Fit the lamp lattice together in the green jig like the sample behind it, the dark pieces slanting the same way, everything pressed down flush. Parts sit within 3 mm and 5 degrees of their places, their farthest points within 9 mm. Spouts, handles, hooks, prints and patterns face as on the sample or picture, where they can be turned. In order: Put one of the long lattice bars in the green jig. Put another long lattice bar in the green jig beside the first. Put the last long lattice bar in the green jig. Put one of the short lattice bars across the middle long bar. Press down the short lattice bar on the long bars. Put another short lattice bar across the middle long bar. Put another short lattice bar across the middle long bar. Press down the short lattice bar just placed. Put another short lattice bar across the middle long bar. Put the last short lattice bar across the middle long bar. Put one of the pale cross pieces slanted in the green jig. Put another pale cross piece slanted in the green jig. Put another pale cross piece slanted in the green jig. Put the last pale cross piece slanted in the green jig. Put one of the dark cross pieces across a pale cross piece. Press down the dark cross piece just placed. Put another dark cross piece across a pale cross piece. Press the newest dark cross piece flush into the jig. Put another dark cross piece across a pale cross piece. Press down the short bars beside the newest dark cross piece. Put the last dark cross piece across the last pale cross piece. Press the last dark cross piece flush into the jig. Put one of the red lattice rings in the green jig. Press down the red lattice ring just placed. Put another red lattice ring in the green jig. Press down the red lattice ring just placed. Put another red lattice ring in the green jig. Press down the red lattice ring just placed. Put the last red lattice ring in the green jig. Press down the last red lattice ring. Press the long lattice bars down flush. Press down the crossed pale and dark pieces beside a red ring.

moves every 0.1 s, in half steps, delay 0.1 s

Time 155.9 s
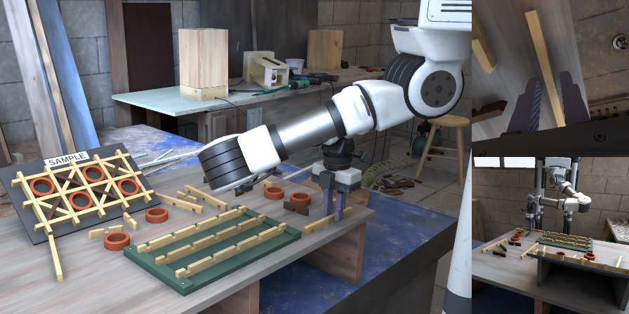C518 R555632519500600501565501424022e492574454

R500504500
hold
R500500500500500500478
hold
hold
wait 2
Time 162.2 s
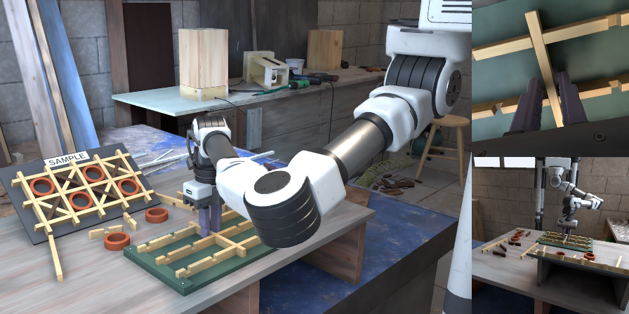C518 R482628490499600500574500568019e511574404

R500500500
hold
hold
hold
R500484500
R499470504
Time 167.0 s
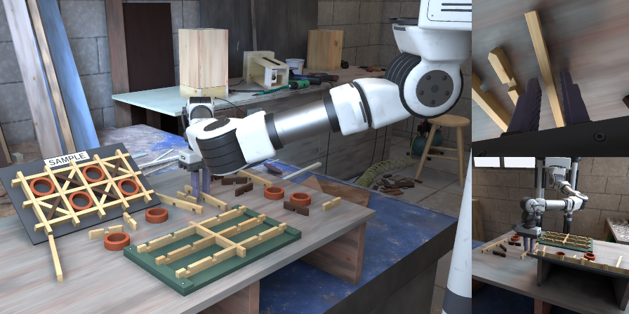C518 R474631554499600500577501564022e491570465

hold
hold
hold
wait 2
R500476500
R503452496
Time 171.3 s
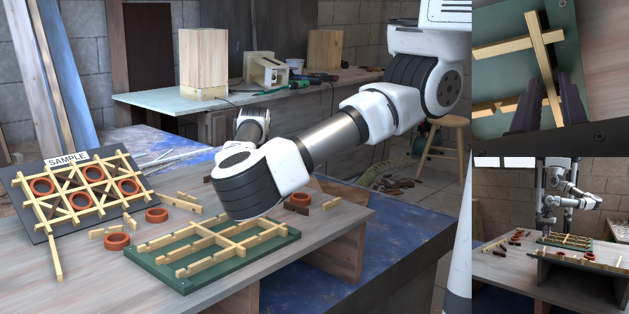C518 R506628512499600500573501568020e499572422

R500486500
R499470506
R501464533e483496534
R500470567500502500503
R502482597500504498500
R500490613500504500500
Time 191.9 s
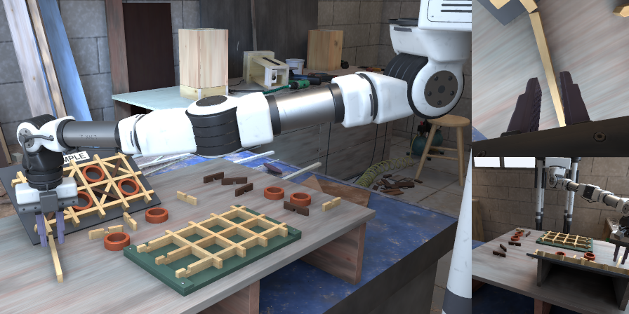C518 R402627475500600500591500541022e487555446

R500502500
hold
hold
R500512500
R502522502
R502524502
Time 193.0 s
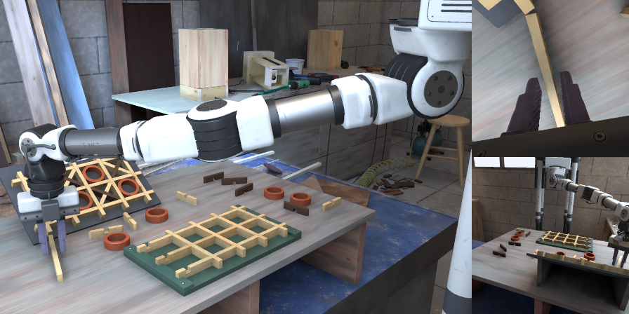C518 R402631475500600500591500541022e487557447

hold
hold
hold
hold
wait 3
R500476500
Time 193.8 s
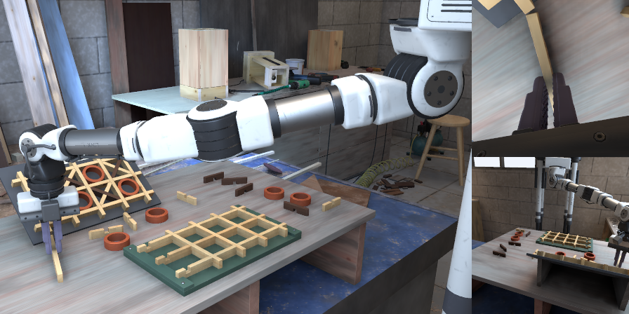C518 R402631475500600500591500541008e487557447

R504454499
R529442496500496500500
R560450491500490500500e519494398
R589464485500484498500e536510380
R610480484500482498500
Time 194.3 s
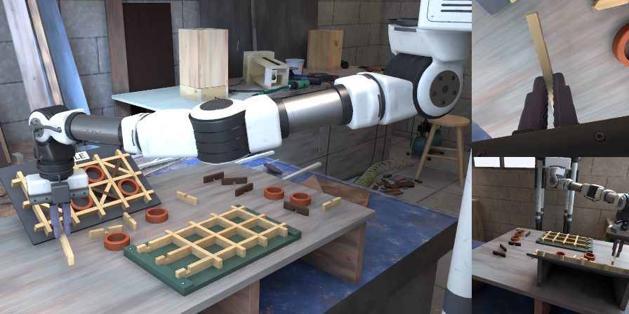C518 R410620474499600499589501545008e489554434

R620492483500480498500
R622500483500480498500
R622502483501480496500
R624506484501480496500
R613508484500480498500
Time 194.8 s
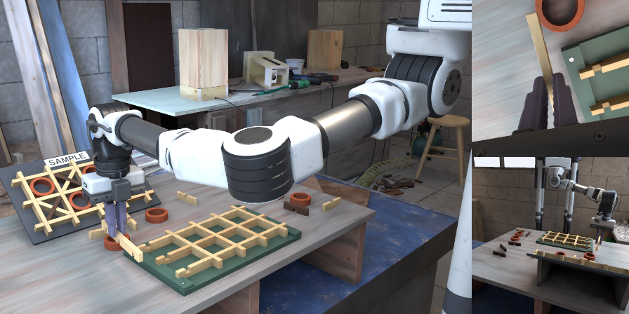C518 R439618470499600500580501559008e502559408

R599512486500482498500
R572518490500488498500e539526467
R543522494500494498500
R518516499
R506508501
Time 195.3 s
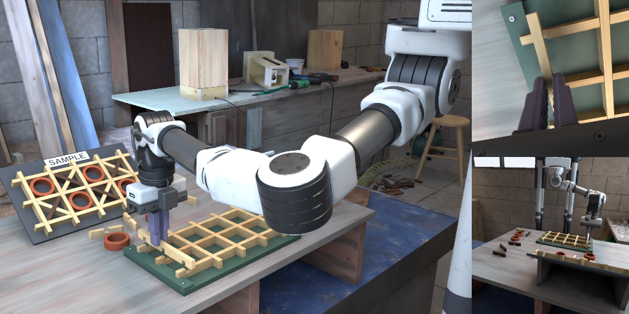C518 R458622467499600500574501568008e514565396

hold
hold
R498502502500498500500
R498506502
R498510502
R500514500
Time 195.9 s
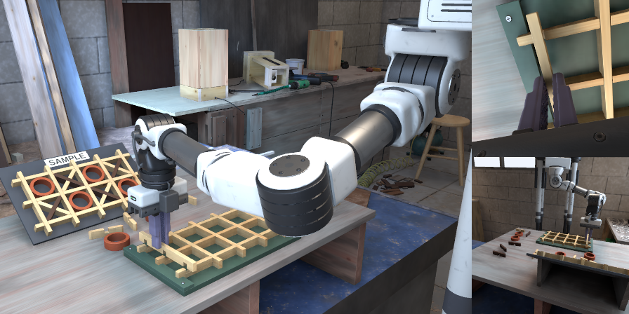C518 R458623468499600500573501568008e514565396

R500516500
R500520500
R500524500
R500530500
R500534500
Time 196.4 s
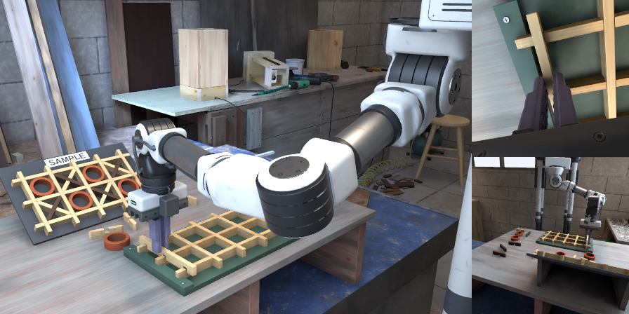C518 R458626468499600499573501568008e514566397

R500532500
R500528500
hold
hold
R500514500
R500504500500500498512
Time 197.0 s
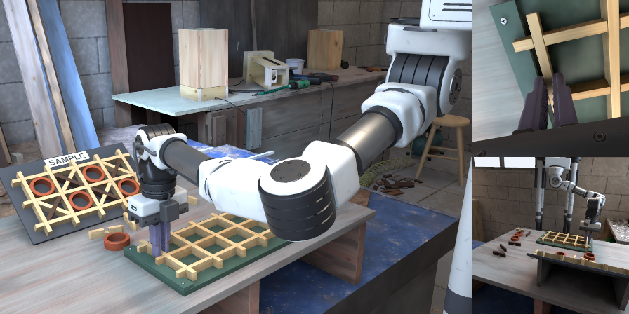C518 R458628468499600500573501568008e514567397

R500502500
hold
hold
R500500500
hold
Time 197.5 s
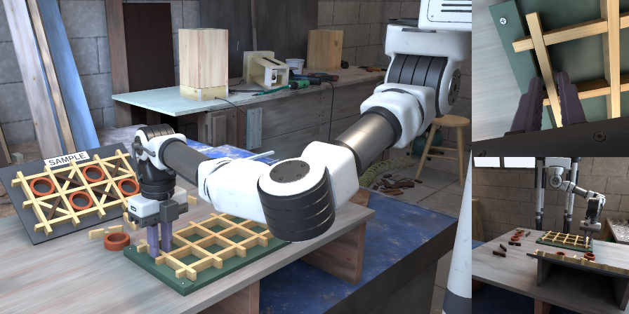C518 R458628468500600500573500568020e514567397

hold
hold
hold
R500488500
R499474506
R486468526500504500500
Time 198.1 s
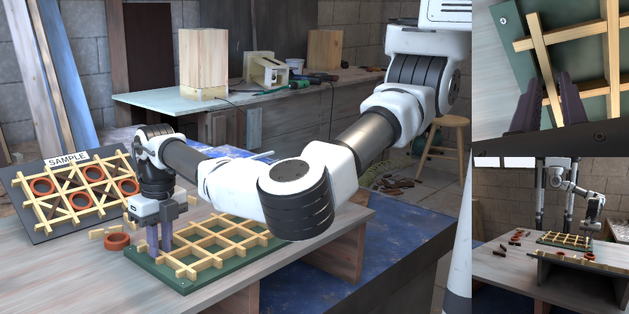C518 R458627468500600500573500568020e514567397

R472472553498508500503
R458480579500510500500e442492566
R450490594500512500500
R447496601500514500500
R446498603500514502500
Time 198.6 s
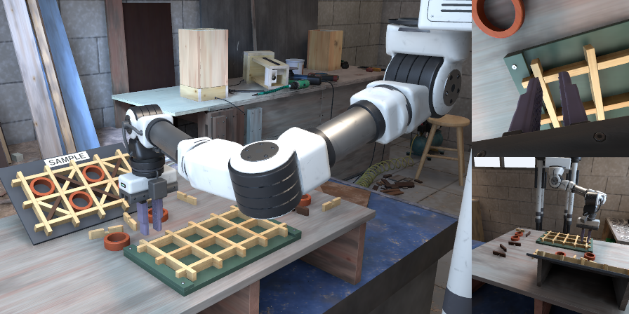C518 R449621484500600500578500562022e500563414

R446502603502514502500
R447506599502514502500
R453514588500512500500
R459520573500510502500
R473526545500508502500
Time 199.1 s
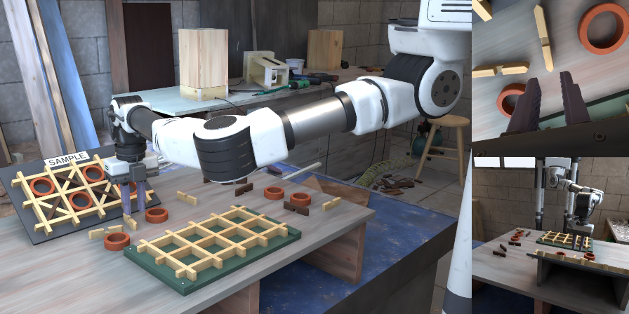C518 R436623509501600499585500553023e489560438

R487526520
hold
R500506500
hold
R500502500
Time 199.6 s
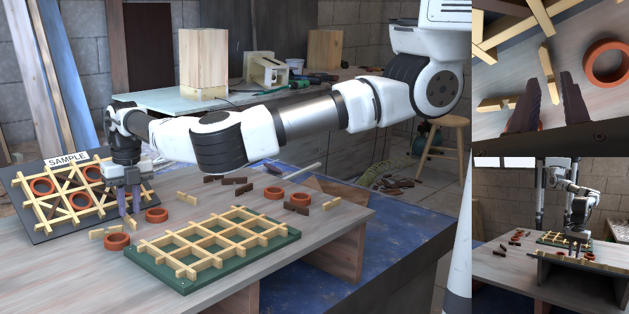C518 R434627513500600499586501551023e489561442

R500504500
R500516500
R500528500502500500500
R500532500
R498524498
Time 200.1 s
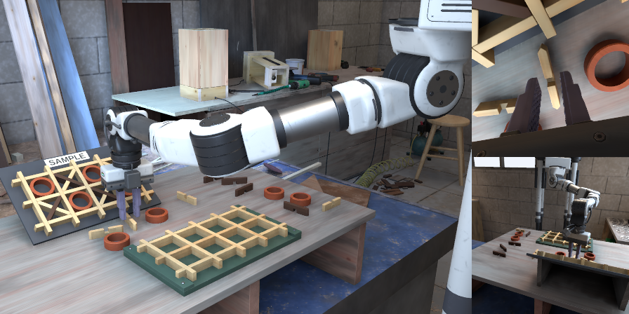C518 R434631513500600500586500551023e490563442

R500512500
hold
hold
R500500500500500500477
hold
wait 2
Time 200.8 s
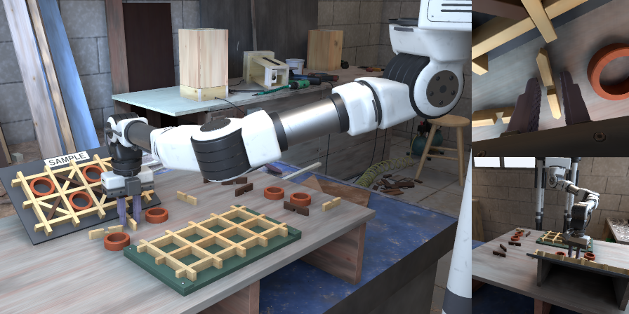C518 R434633513500600500586500551023e490564442

hold
hold
hold
hold
R500478500
R505454497500502500500
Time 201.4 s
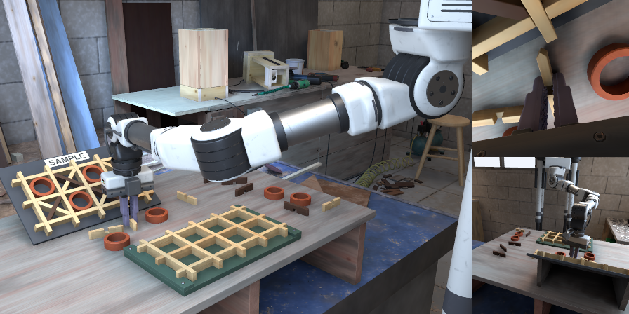C518 R434633513500600500586500551008e490564442

R525440483500510500500e501482466
R549446467498520500500e511488441
R570462452500528500500
R581480445500534498500
R590494440498536498500
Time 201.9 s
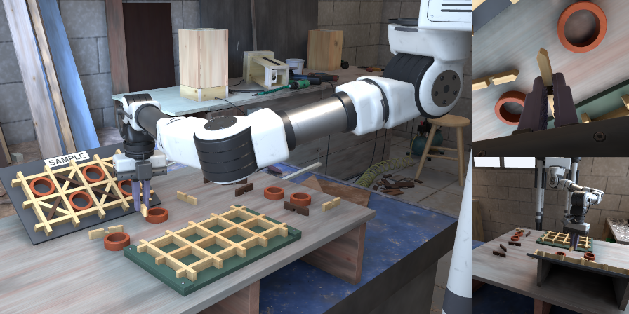C518 R446620504499600501594501534008e493561426

R590500440498538498500
R589504442500536498500
R585506444500536498500e545508426
R576510450500532498500e543510438
R563514459500526498500e538508451
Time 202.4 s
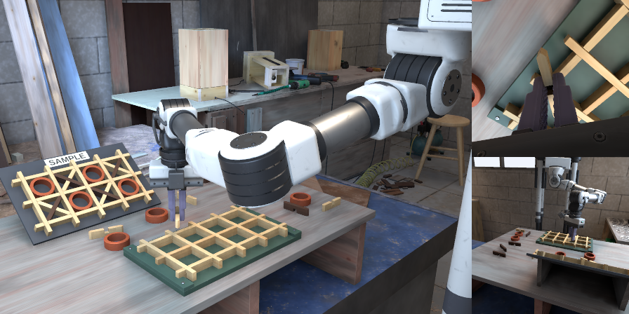C518 R466621492499600501600501507008e502561410

R542518474498516498500e525508469
R522520485498508500500
R507514495500504500500
hold
hold
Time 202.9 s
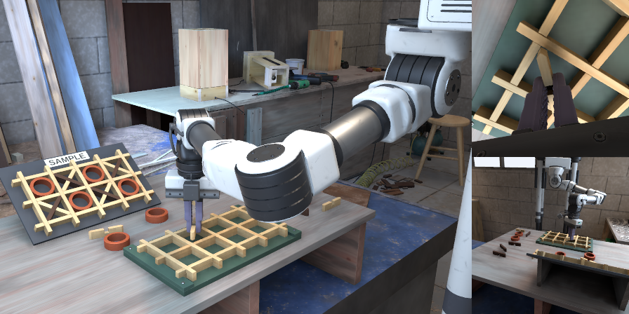C518 R473624487499600501600501496008e508564403

hold
R500502500
R500506500
R500508500
R500510500
R500514500
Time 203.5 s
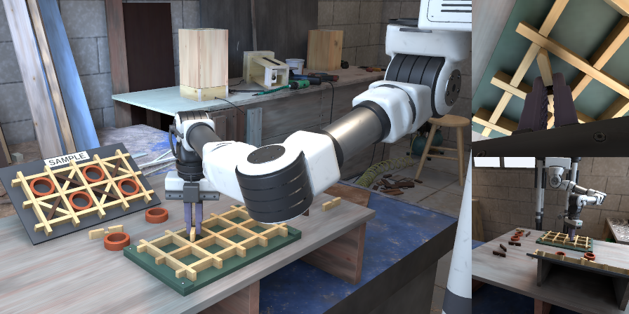C518 R473625487499600501600501496008e508564403

R500518500
R500526500
R498528500
R500528500
R500526500
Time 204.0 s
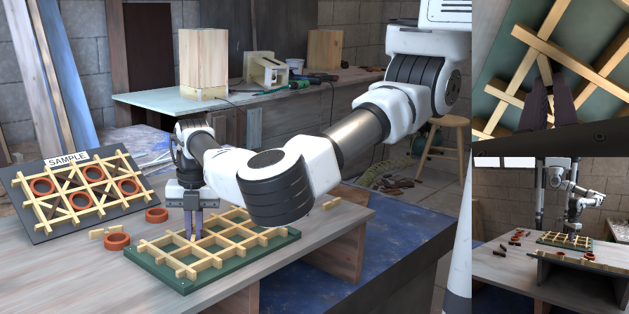C518 R473630487499600501600501496008e508566403

R500524500
hold
hold
R500512500
R500504500500500498510
R500500500498500500508
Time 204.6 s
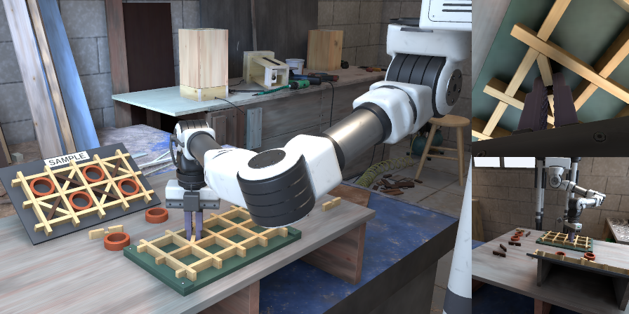C518 R473630487499600501600501496008e508566403

hold
R500500500500500500500
hold
hold
hold
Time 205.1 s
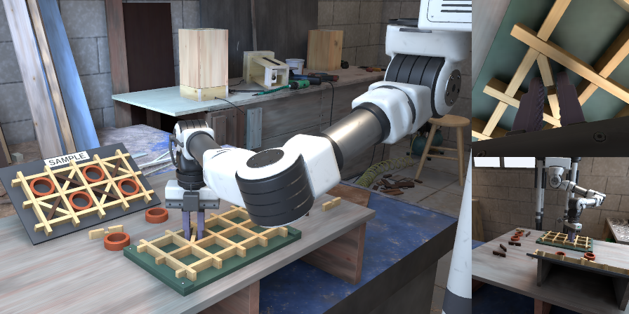C518 R473630487500600501600500496016e508565403

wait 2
R500478500
R496458501500502500500
R477456507500514500500
R456468512500526500506
R441482514500534500500e473484530
R437488515500538500500
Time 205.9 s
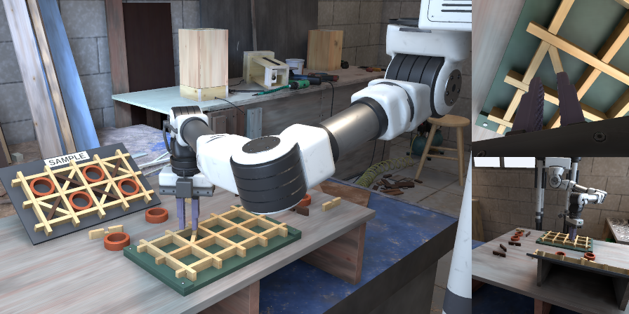C518 R469622488500600501599500487016e505561405

R437496515500540500500
R437496517500540502500
R437498517500540502500
R437498517500540502500
R435500515500540500500
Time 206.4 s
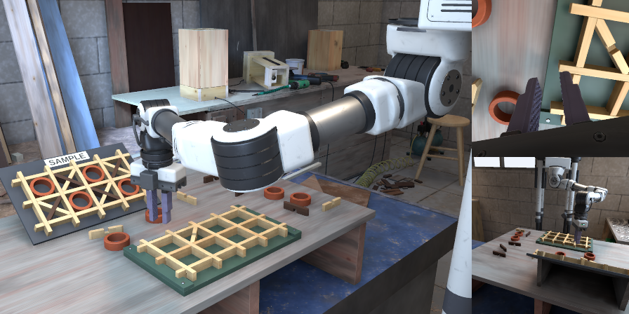C518 R453621492500600500589500454022e498557413

R435500515502538500500
R435502515502538502500
R437502517500540502500
R437504517500540502500
R437508517500538502500
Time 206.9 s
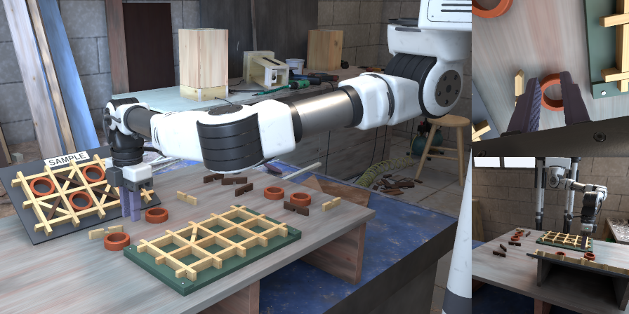C518 R435621496500600500565500424022e491553427

R443514514500534502500
R452518511500530502500
R469524508500520500500
R481524503500512500500
R494516501
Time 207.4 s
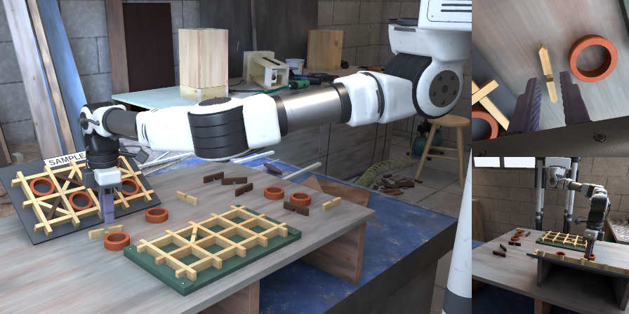C518 R424625499500600500545500411022e488554437

R498506500
hold
hold
R500514500
R500528498500500502500
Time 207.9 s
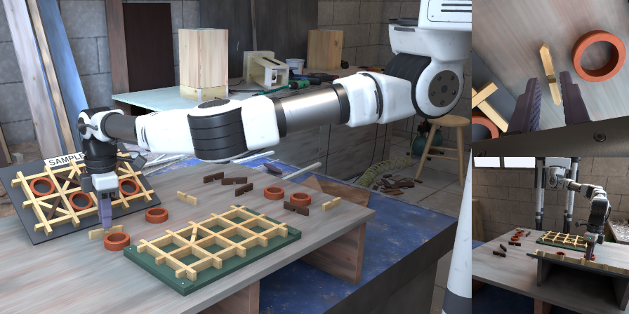C518 R423627499500600500543500410022e488555438

R500532498
R500526500
R500514500
hold
hold
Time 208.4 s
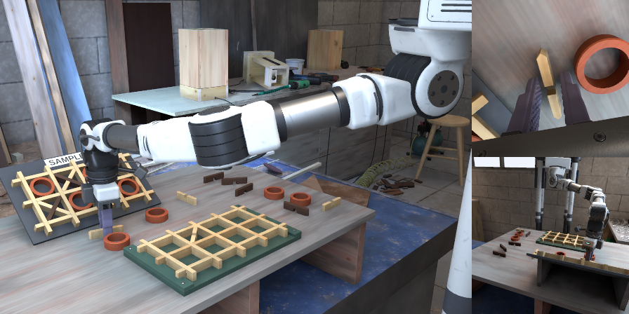C518 R423633499499600500543500410022e489558438

R500498500500500500478
hold
hold
hold
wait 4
R500478500
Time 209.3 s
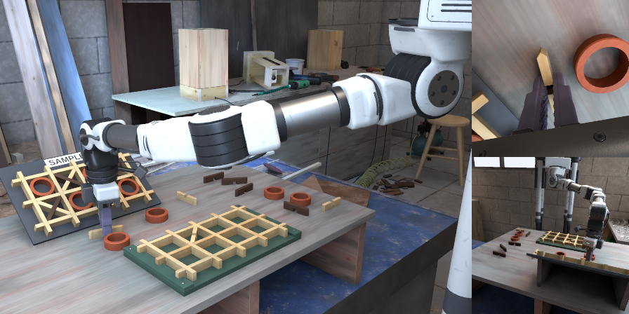C518 R423633499499600500543500410008e489558438

R504454499
R525440483500506500500
R552446465500514498500e516482430
R573462446500520498500
R584480439500524498500
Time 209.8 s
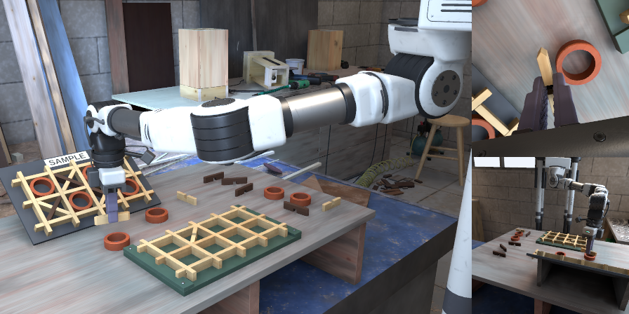C518 R430622494499600500538500407008e490553430

R590494434500526498500
R590500434498526498500
R590502434498526498500
R590502436500526498500e559500418
R592504435500526498500e567502417
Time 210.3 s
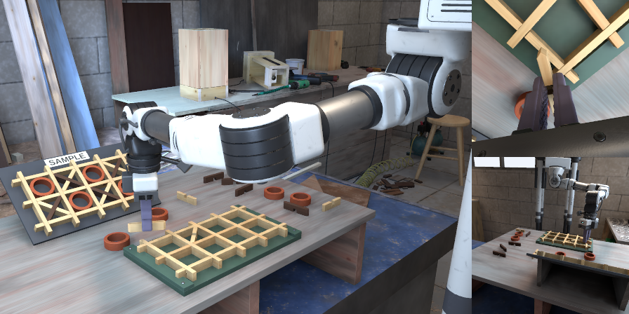C518 R454620477499600500514500401008e505552402

R590506436500524500500e567504427
R579510445498522500500
R565514455500518498500
R543518470500512498500
R522520485500506498500
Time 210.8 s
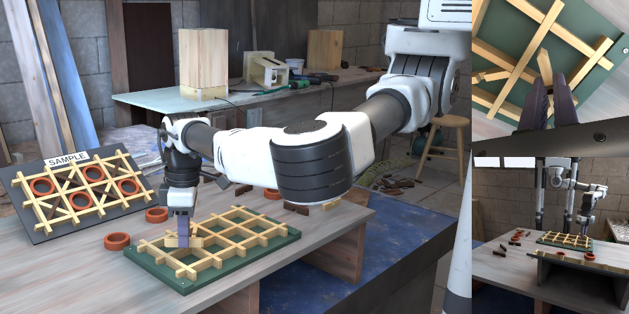C518 R471622465499600501498500400008e517552389

R507514495
R500506498
hold
hold
R500502500
R498504500
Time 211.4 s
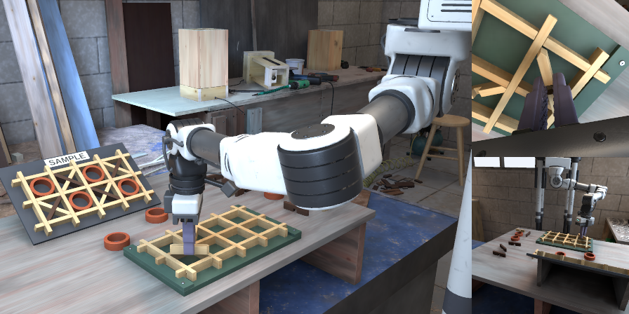C518 R473624464500600500496500400008e520552387

R498508500
R500510500
R502514500
R500518500
R500524500
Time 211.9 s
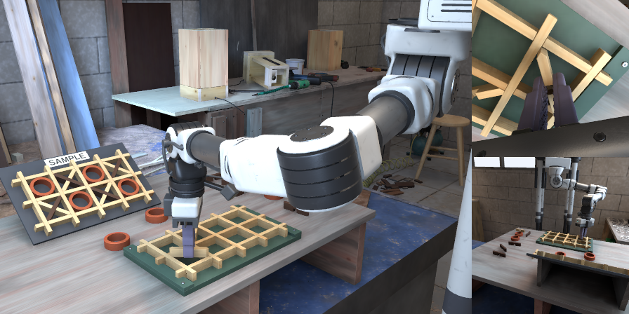C518 R472626464499600500496500400008e520553387

R500526500
R500526502
R500526502
R500524502
hold
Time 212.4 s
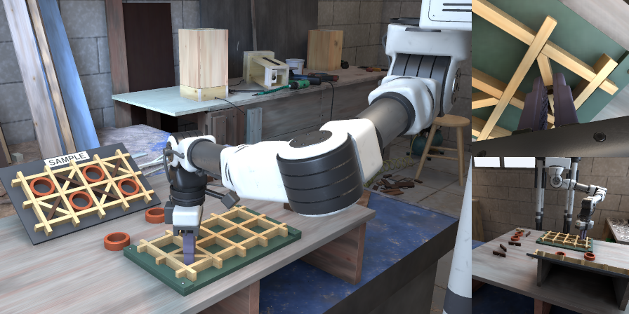C518 R473630464499600500496500400008e520555388

hold
R500514502e504516501
R500504502500500500510e502508500
R500502502500500500508
hold
hold
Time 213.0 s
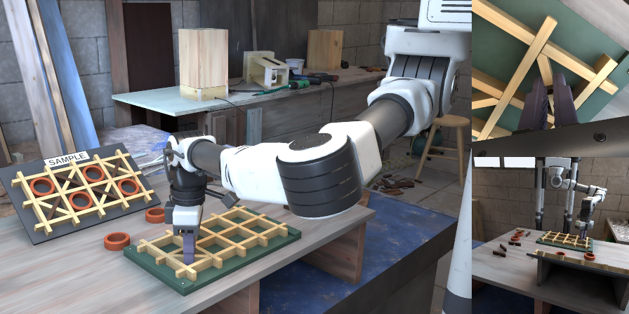C518 R473630464499600500496500400008e520555388

hold
hold
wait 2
R500478500
R499458506500502500500
R497452536500510500500
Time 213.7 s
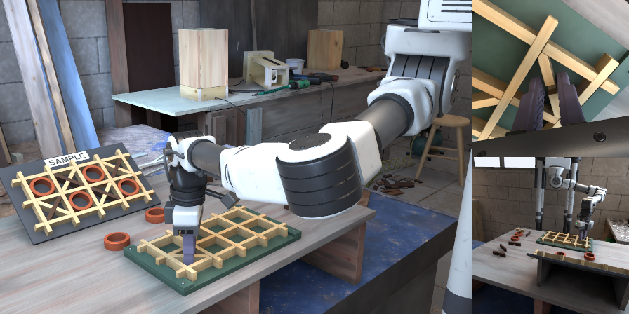C518 R473629464499600500496500400016e520555388

R494464572500518500506
R489480600500524500500
R488492607500526500500e430506575
R490498610500528500500e433512583
R490500610500528500500
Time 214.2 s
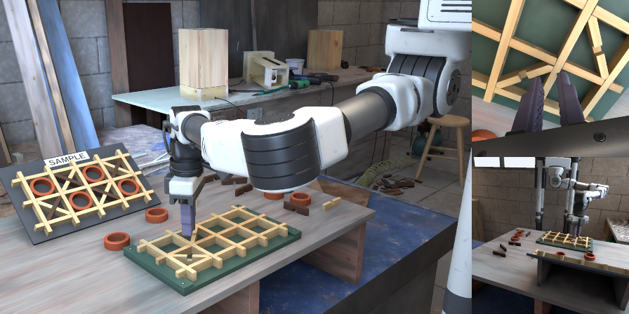C518 R471621482499600500481500402016e507552399

R490500612500526500500
R488500611502526500500
R488500611502528500500
R490500610502528500500
R490500610500526500500
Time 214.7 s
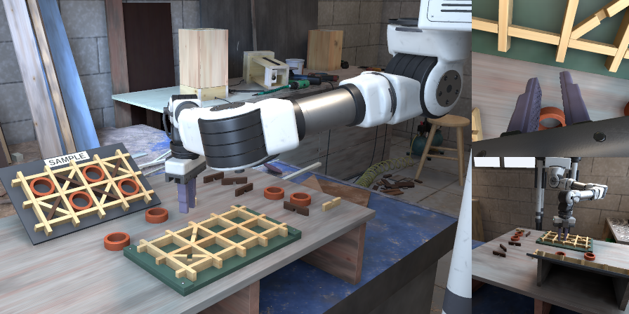C518 R468621513500600500456500410022e491552428

R490500610500526500500
R488502611502528502500
R490506608502526502500e489510602
R490514596502522500500
R493522578500518500500
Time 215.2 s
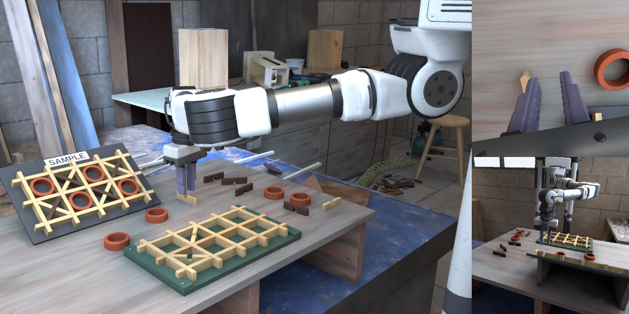C518 R465622540500600500436500423022e486553455

R493526547500512500500
R499524522
R499516504502502502500
R500506500
hold
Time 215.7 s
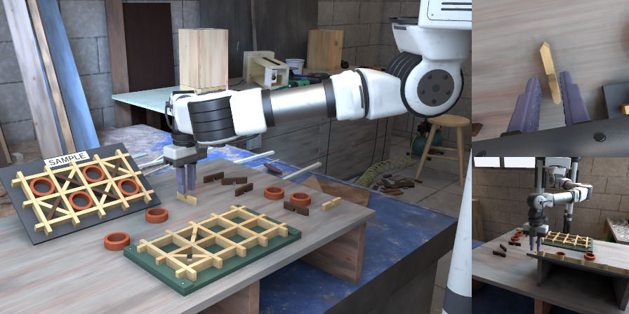C518 R464627549500600500431500428022e486555462

hold
R498514500
R498530500
R500534500
R500524500
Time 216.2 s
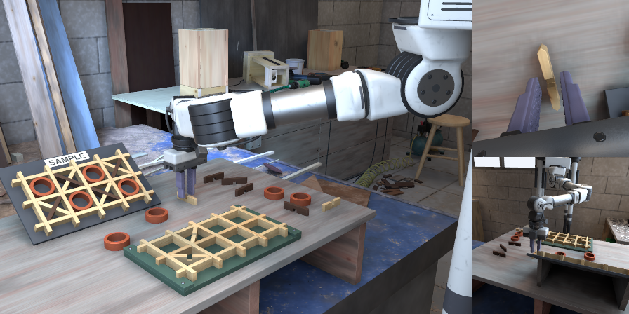C518 R464631549500600500431500428022e487556462

R500512500
hold
hold
R500500500500500500478
hold
hold
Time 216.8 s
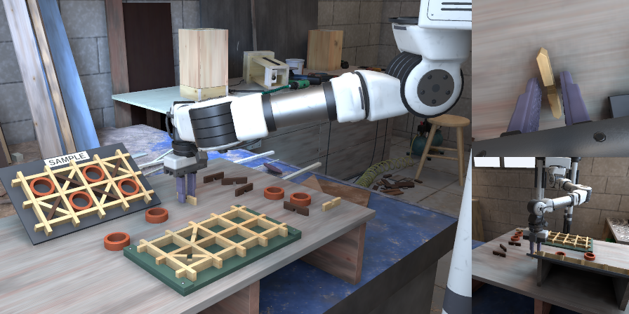C518 R464633549500600500431500428022e487558462

hold
hold
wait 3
R500476500
R503452496500498500500
R517440478500488500500
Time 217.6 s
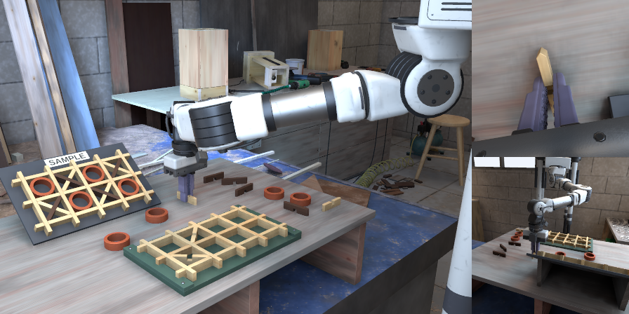C518 R464632549500600500431500428008e487557462

R537448457500478498500
R549464440498470498500
R556480433498466498500e505504426
R561494430498464500500
R561500428500462500500
